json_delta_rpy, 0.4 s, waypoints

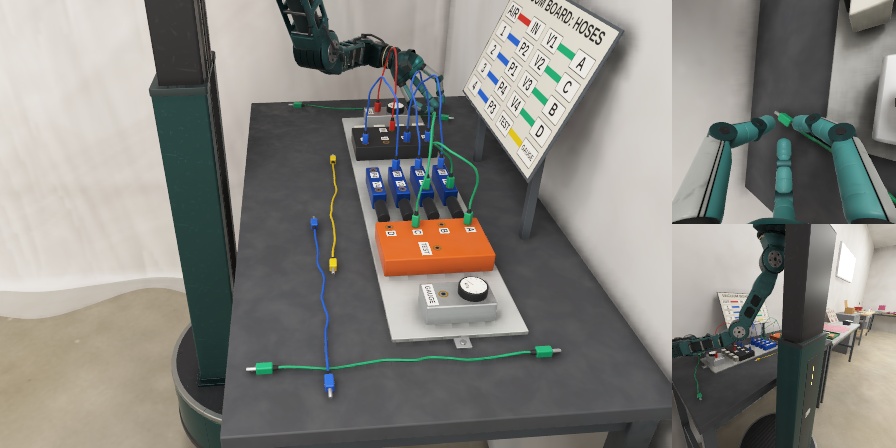R 479 228 42, 60 -40 -69, -58 39 -72, 25, tips 0 -21 153, 18 10 153, -18 10 152. Base. Camera 75 -1262 647, 8 84 -54, 100 -10 0

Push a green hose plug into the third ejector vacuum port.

{"arm": {"position": {"x": 21.0, "y": -10.3, "z": -19.3}, "rotation": {"roll": 0.0, "pitch": 0.0, "yaw": -0.7}, "grip": 0.14, "thumb": {"thumb_x": 0.0, "thumb_y": 4.0, "thumb_z": 0.0}, "index": {"index_x": -4.0, "index_y": -2.0, "index_z": 0.0}, "middle": {"middle_x": 3.0, "middle_y": -2.0, "middle_z": 0.0}}, "base": {"forward": 0.2, "left": 0.0, "turn_left": 0.0}}
